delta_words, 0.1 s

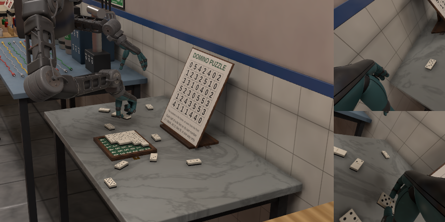R -164 709 1885, 0 100 -2, 64 2 77, 10, tips 17 28 107, 18 64 109, 7 44 64, -10 42 57. L -160 600 2306, 0 100 0, -100 0 6, 96, tips 15 12 123, 21 -106 124, 4 -106 125, -13 -107 122. Camera 755, 1 34 94, 100 -2 0

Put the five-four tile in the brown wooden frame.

R right 7 up 1 near 51 tipaway 1 ccw 15 close 10t500506497i501492497m500501499r500501499 L right 0 tipaway 0
